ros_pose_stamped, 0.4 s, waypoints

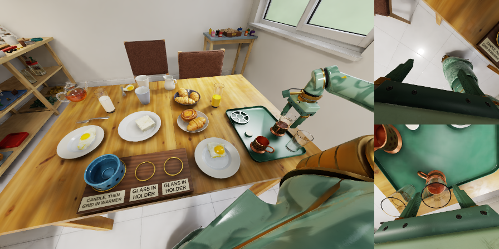R 266 -693 98, 2 0 -100, 84 -55 2, 78. L 366 402 189, -1 0 -100, 0 -100 0, 110. Base. Head -34 47. Camera 177 -44 521, 57 -38 -73, -55 -83 0
right_pose: {position: {x: 0.2655, y: -0.6934, z: 0.0976}, orientation: {x: 0.879, y: 0.476, z: 0.009, w: 0.004}}
right_gripper: {position: 0.0775}
left_pose: {position: {x: 0.3663, y: 0.4016, z: 0.1894}, orientation: {x: 1.000, y: 0.000, z: -0.003, w: 0.000}}
left_gripper: {position: 0.1100}
base: {forward: 0.0000, left: 0.0000, turn_left: 0.000}
head: {pan: -0.586, tilt: 0.816}

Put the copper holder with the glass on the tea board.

right_pose: {position: {x: 0.2677, y: -0.6908, z: 0.0488}, orientation: {x: 0.879, y: 0.476, z: 0.003, w: 0.002}}
left_pose: {position: {x: 0.3663, y: 0.4018, z: 0.1893}, orientation: {x: 1.000, y: 0.000, z: -0.003, w: 0.000}}
base: {forward: 0.0001, left: 0.0000, turn_left: 0.000}
